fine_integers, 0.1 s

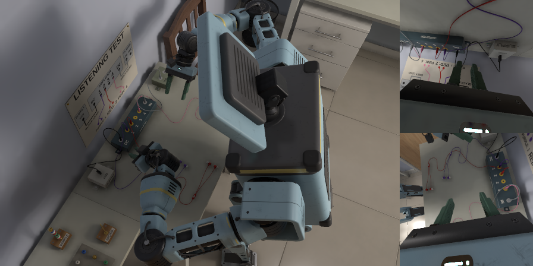R 400 -259 200, 15 60 -79, 97 -26 -1, 60. L 515 -17 120, 69 -38 -61, 49 87 1, 22. Base. Camera 204 611 1400, 5 -51 -86, -99 -15 2
40015,-25939,20038,-20985,-16041,-7139,5970,51488,-1691,11978,5727,21716,-2710,2191,0,0,0

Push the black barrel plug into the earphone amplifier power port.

40020,-25935,20005,-20996,-16048,-7123,5970,49461,3587,13527,6460,22089,-2836,5991,6,7,2
